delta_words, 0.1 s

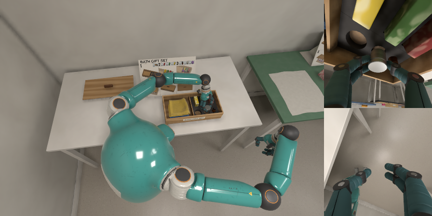R 554 925 270, 0 100 1, 66 1 -75, 30, tips 0 -24 145, 12 23 147, -12 23 147. L 315 1024 596, 23 91 -36, 81 3 59, 32, tips 0 25 145, 12 -24 147, -12 -24 146. Base. Camera 1101, -1 86 50, 100 2 0

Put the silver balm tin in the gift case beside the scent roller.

R right 0 open 1t500500500i500500500m500500500 L right 1 down 5 near 1 tipaway 1 close 14t500485495i500512496m500513496 B500500500
